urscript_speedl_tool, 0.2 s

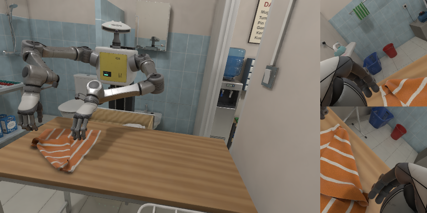R -543 404 725, -2 98 21, 9 21 -97, 42, tips 14 22 134, 25 80 136, 6 80 135, -11 80 132. L -315 407 664, -1 96 -26, -2 26 96, 42, tips 14 -22 134, 25 -80 136, 6 -80 135, -11 -80 131. Base. Camera 1322, 3 34 94, 100 -10 0

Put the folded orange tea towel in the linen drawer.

speedl(in_tool([-0.002, -0.103, 0.020, -0.08, 0.05, 0.04]), a=5) # right
rq_move(140) # right
set_thumb([-0.002, -0.010, 0.000]) # right
set_index([0.000, 0.014, 0.000]) # right
set_middle([0.000, 0.010, 0.000]) # right
set_ring([0.000, 0.012, 0.000]) # right
speedl(in_tool([0.006, 0.210, -0.054, -0.61, -0.02, -0.12]), a=5) # left
rq_move(139) # left
set_thumb([-0.002, 0.010, 0.000]) # left
set_index([0.000, -0.012, 0.000]) # left
set_middle([0.000, -0.012, 0.000]) # left
set_ring([0.000, -0.012, 0.000]) # left
set_base([0.000, 0.000, 0.00])
